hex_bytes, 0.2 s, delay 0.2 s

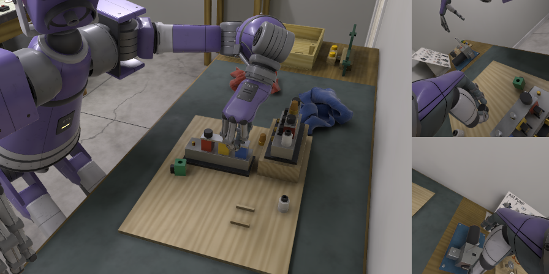R -253 356 296, 0 100 0, 84 0 -55, 96, tips 15 -12 123, 21 106 124, 4 106 125, -13 107 122. L 67 486 662, 0 100 0, 57 0 82, 12, tips 16 -32 124, 24 -59 125, 6 -60 126, -10 -41 57. Base. Camera 603, 0 58 81, 100 0 0

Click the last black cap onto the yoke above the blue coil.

80080080080080080000080080080080080080080080080080080080080D8AD8477F67FE790FF7800800800800800800800800800800800800800800800
